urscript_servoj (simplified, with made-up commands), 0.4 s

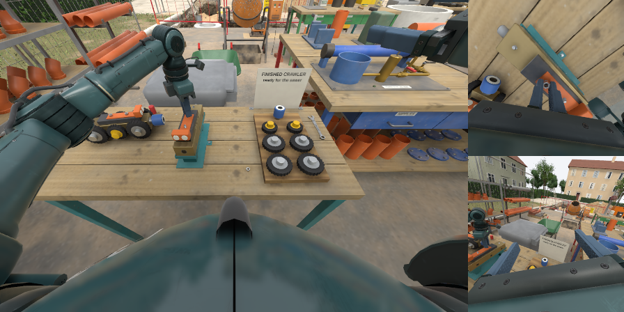R joints 19 72 22 139 -113 55 12, 432 -276 1252, 93 35 -7, 36 -86 36, 110. L joints 82 23 -67 64 74 -104 162, 584 168 970, 0 1 -100, -83 -56 -1, 12. Torso joints 371. Base. Head 0 50. Camera 106 0 1295, 64 0 -77, 0 -100 0
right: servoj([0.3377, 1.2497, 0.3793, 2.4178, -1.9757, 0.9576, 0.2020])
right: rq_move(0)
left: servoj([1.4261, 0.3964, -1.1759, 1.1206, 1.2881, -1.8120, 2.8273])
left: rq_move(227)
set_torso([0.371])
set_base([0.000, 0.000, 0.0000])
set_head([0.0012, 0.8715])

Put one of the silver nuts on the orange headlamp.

right: servoj([0.3390, 1.2513, 0.3756, 2.4167, -1.9770, 0.9554, 0.2030])
left: servoj([1.4157, 0.3959, -1.1782, 1.1186, 1.2827, -1.8023, 2.8250])
left: rq_move(255)
set_base([0.000, 0.000, -0.0001])
